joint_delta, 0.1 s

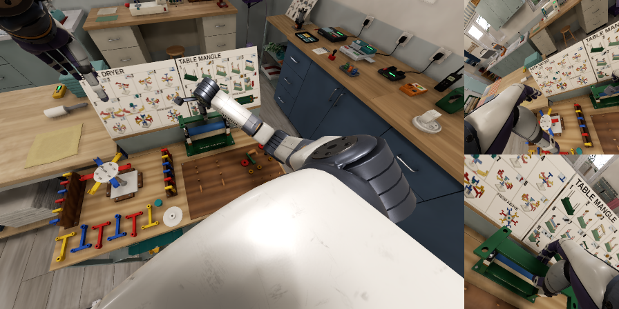R joints 32 28 -22 95 14 -86 39, 627 -292 254, -1 0 -100, 94 -34 -1, 27, tips 15 26 124, 24 68 125, 6 68 125, -10 43 56, -22 42 51. L joints 105 18 -78 94 69 -96 73, 564 -6 568, 0 0 -100, -100 0 0, 96, tips 15 12 123, 21 -106 124, 4 -106 125, -13 -107 122, -28 -104 102. Torso joints 910. Base. Head -39 57. Camera 105 -44 782, 42 -34 -84, -63 -78 0

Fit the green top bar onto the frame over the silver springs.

R518492498440497544485485t502520494i499489497m499491497r500500500l501500500 L500502501504501499502500 B500500500 E500500
